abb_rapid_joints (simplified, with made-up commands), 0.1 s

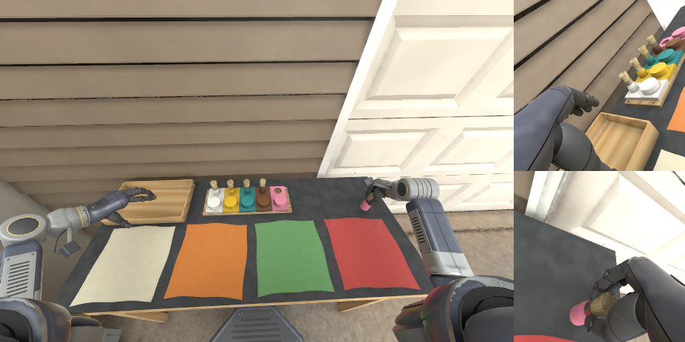R joints 80 46 -67 87 34 -68 14, 496 -478 96, 0 0 -100, 93 -38 0, 19, tips 15 28 124, 24 62 125, 6 63 125, -9 40 59, -21 40 54. L joints 96 43 -66 88 96 -77 -66, 441 386 153, 32 -27 -91, -69 58 -42, 96, tips 15 12 123, 21 -106 124, 4 -106 125, -13 -107 122, -28 -104 102. Torso joints 610. Base. Camera 113 -3 673, 70 -3 -72, -4 -100 0
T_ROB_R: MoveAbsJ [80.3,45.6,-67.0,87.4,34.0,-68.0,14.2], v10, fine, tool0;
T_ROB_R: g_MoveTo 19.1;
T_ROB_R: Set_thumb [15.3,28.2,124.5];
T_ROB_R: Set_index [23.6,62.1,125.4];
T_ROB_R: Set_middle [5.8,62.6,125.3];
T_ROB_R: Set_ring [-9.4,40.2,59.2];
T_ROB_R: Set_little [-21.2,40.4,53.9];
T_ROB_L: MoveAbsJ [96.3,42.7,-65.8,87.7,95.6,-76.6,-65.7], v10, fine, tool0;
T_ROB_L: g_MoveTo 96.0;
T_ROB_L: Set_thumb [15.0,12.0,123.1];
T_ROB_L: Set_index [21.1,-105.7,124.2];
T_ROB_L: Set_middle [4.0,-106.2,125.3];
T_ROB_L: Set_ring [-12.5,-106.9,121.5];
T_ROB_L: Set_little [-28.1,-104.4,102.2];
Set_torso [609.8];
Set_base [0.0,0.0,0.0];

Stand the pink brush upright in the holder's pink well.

T_ROB_R: MoveAbsJ [77.5,48.1,-66.7,90.3,34.7,-71.8,17.7], v200, fine, tool0;
T_ROB_R: g_MoveTo 4.4;
T_ROB_R: Set_thumb [16.2,39.1,121.6];
T_ROB_R: Set_index [22.8,58.5,124.4];
T_ROB_R: Set_middle [6.4,56.9,123.4];
T_ROB_R: Set_ring [-9.5,40.7,57.9];
T_ROB_R: Set_little [-21.2,40.8,52.5];
T_ROB_L: MoveAbsJ [96.2,42.7,-65.8,87.6,95.6,-76.6,-65.8], v10, fine, tool0;
Set_base [-0.2,0.1,0.0];
